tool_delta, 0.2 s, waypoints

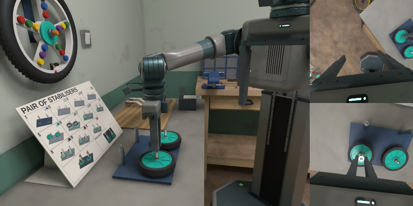R -10 342 623, 0 100 0, 23 0 97, 23. L 244 138 401, 0 100 0, -72 0 70, 128. Base. Camera 442, -1 29 96, 100 4 0

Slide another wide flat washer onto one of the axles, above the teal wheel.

R500499505500500500495 L500500500500500500500 B500500500
